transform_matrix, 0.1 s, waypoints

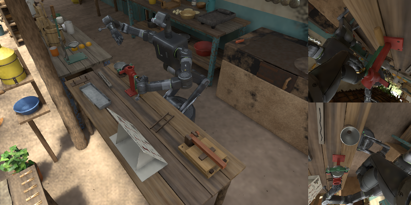R 398 -254 330, 20 92 -34, -47 -21 -86, 0, tips 21 44 80, 17 48 124, 6 44 75, -10 40 66, -22 39 60. L 457 118 198, 2 -100 -1, 87 1 50, 10, tips 15 -32 124, 24 -56 125, 6 -59 125, -10 -43 56, -22 -42 51. Base. Camera 1101 1326 1171, -40 -62 -67, -81 58 -5
right matrix: 0.860 -0.470 0.200 0.398 -0.330 -0.211 0.920 -0.254 -0.390 -0.857 -0.336 0.330; gripper: 0.000; thumb: 0.021 0.044 0.080; index: 0.017 0.048 0.124; middle: 0.006 0.044 0.075; ring: -0.010 0.040 0.066; little: -0.022 0.039 0.060
left matrix: 0.497 0.867 0.021 0.457 0.021 0.012 -1.000 0.118 -0.867 0.498 -0.013 0.198; gripper: 0.010; thumb: 0.015 -0.032 0.124; index: 0.024 -0.056 0.125; middle: 0.006 -0.059 0.125; ring: -0.010 -0.043 0.056; little: -0.022 -0.042 0.051
base: 0.000 0.000 0.000

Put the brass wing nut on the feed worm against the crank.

right matrix: 0.857 -0.473 0.203 0.398 -0.334 -0.211 0.919 -0.254 -0.392 -0.855 -0.339 0.331; index: 0.017 0.047 0.124; little: -0.022 0.039 0.061
left matrix: 0.734 0.679 0.016 0.457 0.022 -0.001 -1.000 0.113 -0.679 0.734 -0.015 0.198; gripper: 0.000; thumb: 0.017 -0.044 0.121; index: 0.022 -0.049 0.123; middle: 0.006 -0.054 0.123
